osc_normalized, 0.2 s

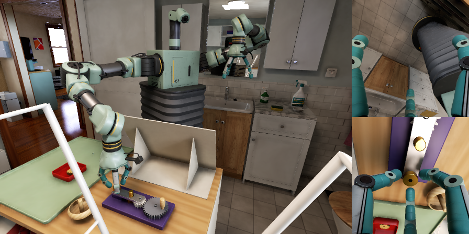R 392 -544 67, 0 -1 -100, 21 -98 1, 35, tips 0 -25 146, 22 13 146, -22 13 146. L 359 134 405, 0 0 -100, 0 -100 0, 142, tips 0 82 147, 71 -41 147, -71 -41 147. Base. Camera 942 -725 526, -73 59 -34, 62 78 2

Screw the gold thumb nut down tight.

[-0.003, -0.001, -0.012, -0.007, -0.004, 0.659, 0.59, 0.000, 0.015, 0.003, -0.017, -0.007, 0.004, 0.015, -0.010, 0.004, 0.000, 0.000, 0.000, 0.000, 0.000, 0.000, -1.00, 0.000, 0.000, 0.000, 0.000, 0.000, 0.000, 0.000, 0.000, 0.000, 0.000, 0.000, 0.000]
